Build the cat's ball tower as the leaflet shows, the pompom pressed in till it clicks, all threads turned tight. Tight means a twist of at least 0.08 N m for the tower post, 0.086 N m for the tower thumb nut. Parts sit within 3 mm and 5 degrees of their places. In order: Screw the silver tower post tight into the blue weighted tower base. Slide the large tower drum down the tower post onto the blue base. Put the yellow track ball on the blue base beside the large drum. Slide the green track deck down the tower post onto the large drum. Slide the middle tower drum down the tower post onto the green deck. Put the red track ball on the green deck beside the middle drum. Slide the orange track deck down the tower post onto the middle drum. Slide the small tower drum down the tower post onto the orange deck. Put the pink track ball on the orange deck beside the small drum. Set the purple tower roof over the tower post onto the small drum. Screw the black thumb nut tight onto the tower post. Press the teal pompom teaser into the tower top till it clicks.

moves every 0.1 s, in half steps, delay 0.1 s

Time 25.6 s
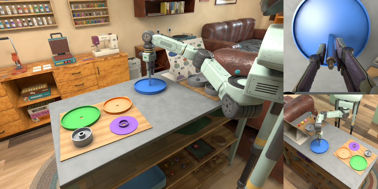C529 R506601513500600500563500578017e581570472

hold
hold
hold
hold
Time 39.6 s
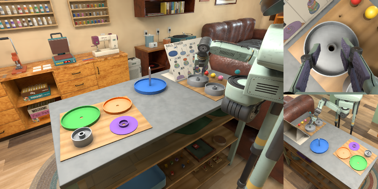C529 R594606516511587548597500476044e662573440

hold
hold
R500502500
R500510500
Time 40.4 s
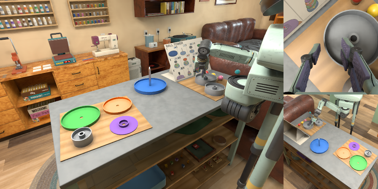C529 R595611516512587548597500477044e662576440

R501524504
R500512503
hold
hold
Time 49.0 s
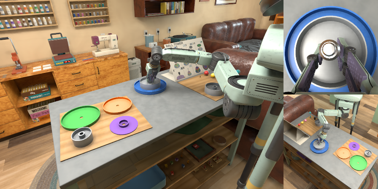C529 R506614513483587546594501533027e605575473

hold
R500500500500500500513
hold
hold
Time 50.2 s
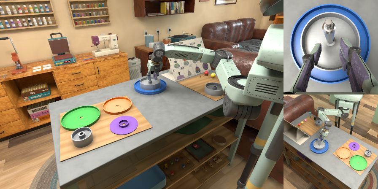C529 R509605505483587547594501533040e607571472

R579454478499504498500e565478477
R592470496500506500500e578492474
R600484511500508500500
R601492518500506500500
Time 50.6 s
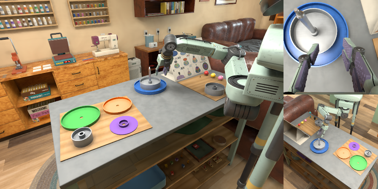C529 R527596502485587548596500529050e621567467

R603500527500506500500
R603504529499508498500e575518464
R601506531499508498500e572518461
R599506531502508499500e568520459
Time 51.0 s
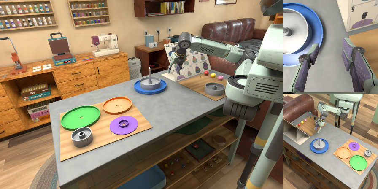C529 R549596507487587548597501524050e639571460

R597506532502508499500e562524459
R600506532502508499500e560524456
R599506531500506500500e554524455
R599506531500506500500e548520455
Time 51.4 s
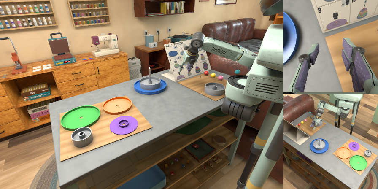C529 R570598513490586550598500519050e653576451

R601508534500508500500
R598510533502508499500
R597510532502508499500
R599512531502508499500e534522460
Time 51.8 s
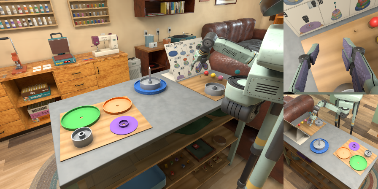C529 R591599520492586550599500514050e662582442

R601512531502508499500e531518460
R601514531502508499500e527520463
R597518532502508499500e522518467
R597522532500508500500
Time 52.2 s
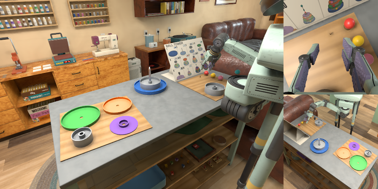C529 R613602527495586552600500509050e669586434

R589526529500506500500
R572530522503504500500
R547530514502504499500
R522524507e502526496
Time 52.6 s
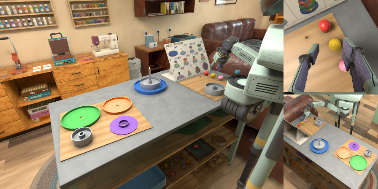C529 R631608532497585552600500505050e672592428

R505512503
R501504502
hold
hold
R498510504
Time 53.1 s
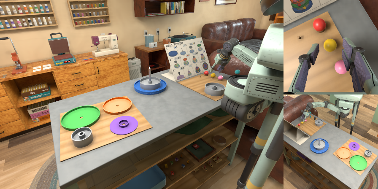C529 R632611533498585552600500504050e672595428

R498522507
R498536510
R498544513
R498538510
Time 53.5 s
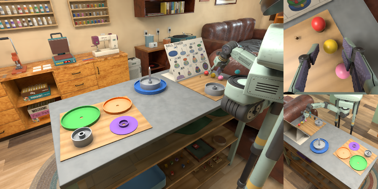C529 R632616535498585552600500504050e672597428

R499526508
R500512503
hold
hold
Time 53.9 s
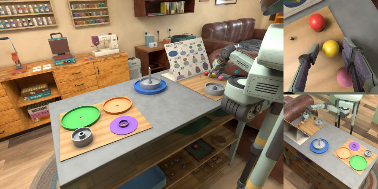C529 R632621536498585552600500504050e671601429

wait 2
R500500500500500500460
R500500500500500500460
R500500500500500500460
R500500500500500500460
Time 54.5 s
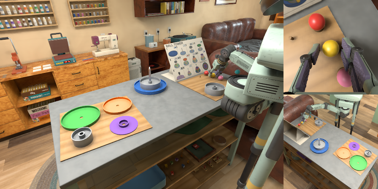C529 R632621536498585552600500504042e671601429

R500500500500500500466
hold
hold
hold
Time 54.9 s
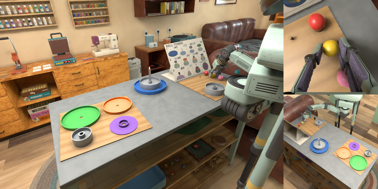C529 R632621536498585552600500504033e671601429

R500498500
R500490500
R497482500
R485478495499498498500
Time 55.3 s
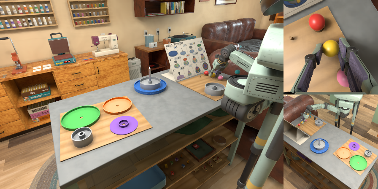C529 R632620536498585552600500504033e671601429

R465480488496494498500
R439482479493488495500e492472518
R418484473492482494500
R404484470488480492500
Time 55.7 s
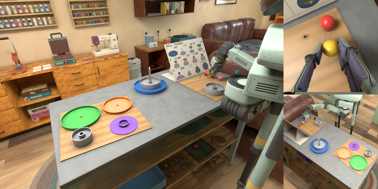C529 R624616534497587550600498509033e670597432

R400486468488480492500
R393488466489478491500e466464546
R393490466489478491500
R395488465488478489500
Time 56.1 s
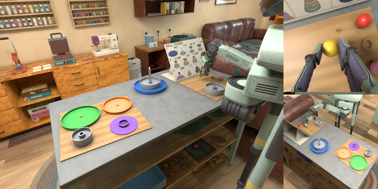C529 R603613527496591542597493524033e664590440

R399490466489478488500
R393490466491478489500
R393492466492478488500e439468551
R395492465492478488500e433458548
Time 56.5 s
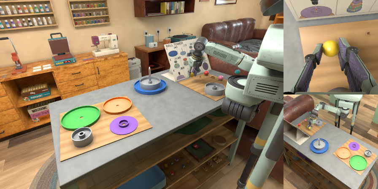C529 R581610520498594535591487540033e653584452

R397492465492478488500e432440538
R396492466492476488500e425442536
R393492466494476487500e414454538
R396494466497478487500
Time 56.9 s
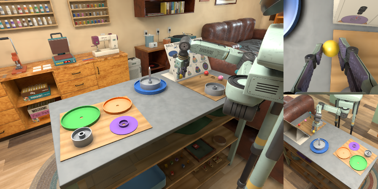C529 R558609512501596529581482555033e638572461

R400496468497478487500
R407498470497478487500
R417502472496480490500e419484520
R444506482499488493500
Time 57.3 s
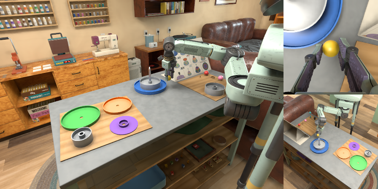C529 R536608505507596527568476569033e618568469

R468508491500492497500
R486506496
hold
hold
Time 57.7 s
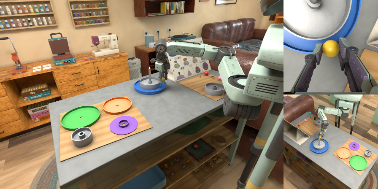C529 R527609503508596527563474573033e610567470

R500500500
R500502500
R500510500
R502522499
R503536500
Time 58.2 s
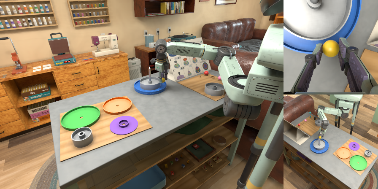C529 R527610502508596527563474573033e610567471

R501544502
R500538500
R500524500
hold
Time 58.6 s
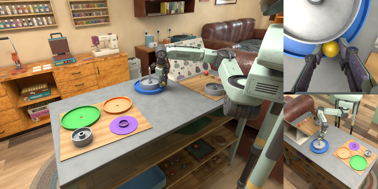C529 R528618503508596527563474573033e611571472

hold
R500500500
hold
R500500500500500500510
R500500500500500500509
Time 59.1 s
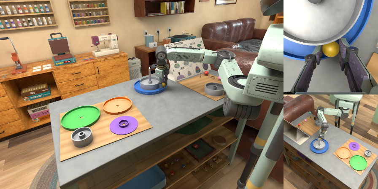C529 R528619503508596527563474573033e611572472

hold
hold
R499498498
R499490496
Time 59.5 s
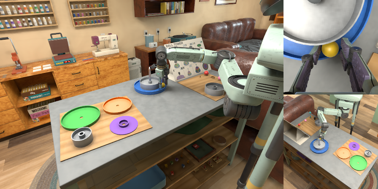C529 R528619503508596527563474573042e611572472

R498476491e496480495
R494454487e492470494
R487438482e485470495
R466440471498498501500e470470497
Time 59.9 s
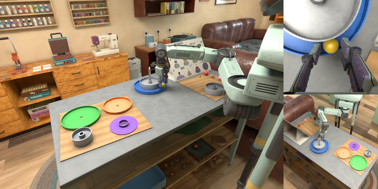C529 R527614501508596527563474573042e610569471

R443452462498496504478e452474500
R422468457497494505500e438482502
R411480453498494507500e428488502
R405492453498492507500e425496502
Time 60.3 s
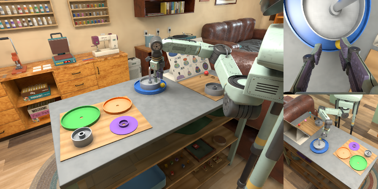C529 R516603493505597526562477575035e601563471

R405498455498492507500e423502501
R405502455497492508500e424504498
R404506454497492508500e424508495
R402508455497492508500e423508491
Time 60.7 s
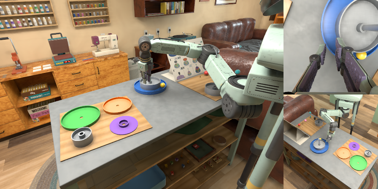C529 R496602484499597524558481579020e584563471

R404512457497492508500e423510488
R406512460498494510500e426512485
R405512458498492510500e428510481
R404514457497492508500e425510475
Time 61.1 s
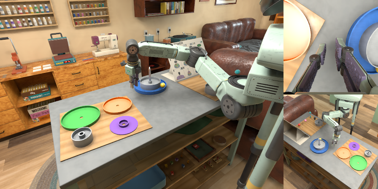C529 R475605475493597521555486582020e568565468

R406514460498492507500e428514473
R405514458498492510500e425516470
R404516457497492508500e426516464
R405518458497492508500e426514458
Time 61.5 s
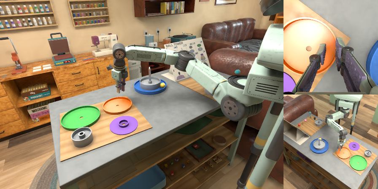C529 R454607465486597518551491586020e551568462

R403518460498492510500
R406518460498492510500
R406518460497492508500
R412520463498492507500
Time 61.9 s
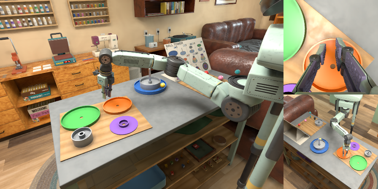C529 R434611456480597514546496589020e534571452

R424520468498492507500
R446518478
R470514489500498506500
R487508498
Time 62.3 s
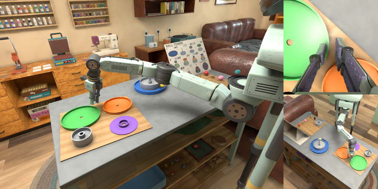C529 R418615449477597511542500591020e521575439

hold
R500500500
hold
hold
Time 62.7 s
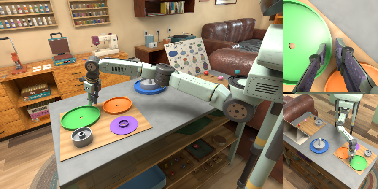C529 R417617449475596511541500591020e521576438

R503504500
R506512500e506496510
R504522502e508502512
R501526504
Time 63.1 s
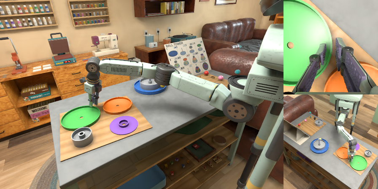C529 R417618449475596512541500591020e521576440

R498526501
R497518500
hold
R500502500
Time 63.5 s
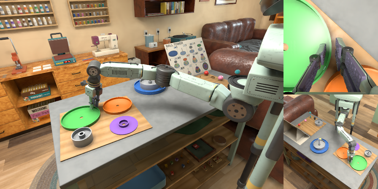C529 R417623449475596511541500591020e522578441

hold
hold
R500502500500500500480
hold
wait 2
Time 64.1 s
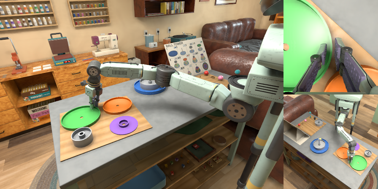C529 R417623449474596511541500591014e522578441

hold
hold
hold
hold
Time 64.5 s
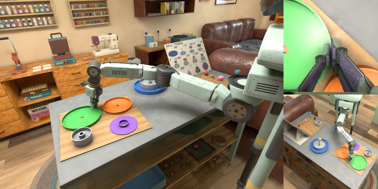C529 R417623449475596511541500591003e522578441

R500492500
R500480500
R500458500
R499434498
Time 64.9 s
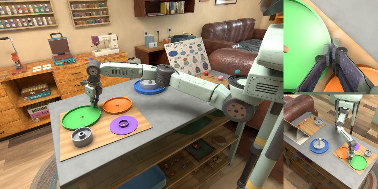C529 R417621449475596512541500591003e522578440

R511424506500502500500
R529428517500504500500
R549438534498510501500e541466538
R571450547497514500500e561470558
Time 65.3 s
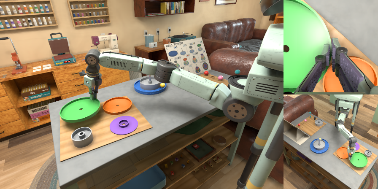C529 R420607451475596513542499591003e522571439

R585460558497516500500e576476569
R590468560497516500500e579482566
R591472558497516500500e582488561
R591474558497516500500e580486552
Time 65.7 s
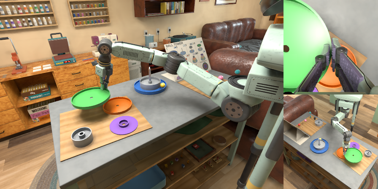C529 R436598462476596515552500585003e538565453

R591474561497516500500e579486545
R591472561497518500500e581488538
R592472560497518500500e580490534
R591474558497516500500e578490528
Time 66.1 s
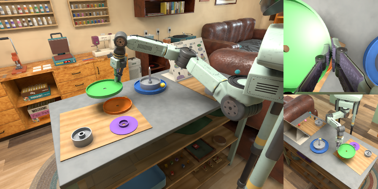C529 R456592475477596517562501578003e556562463

R590474560497516500500e578490522
R592474563497518500500e577492518
R590474560497516500500e573492513
R591474561498516501500e576492511
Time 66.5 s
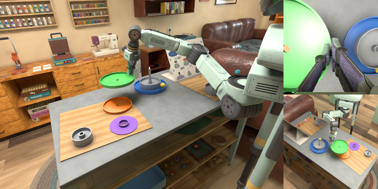C529 R476587487479596518571502570003e572560468

R591474558498518501500e570492507
R592476560498518501500e568496504
R591478561498516501500e564498503
R592480563498516501500e564498500
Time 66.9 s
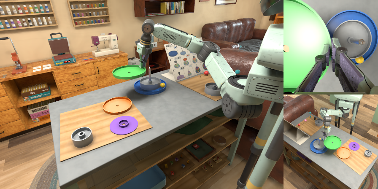C529 R495581500481596520579503561003e588559469

R592480560498518501500e561496497
R591484558498518501500e556498497
R588490558500516500500e551502495
R582498554498514501500e547506496
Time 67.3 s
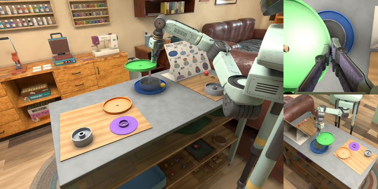C529 R515577513482596522586504550003e601559469

R564506542498512501500e539508495
R541514525500508500500
R518516511500504500500
hold
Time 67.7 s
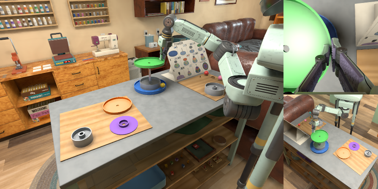C529 R529579522484596523590505543003e609560468

hold
hold
hold
R498512504501500502500
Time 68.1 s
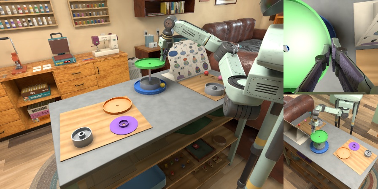C529 R530580522484596523591505542003e610561468

R498524507
R498532507
R498534504
R500538503
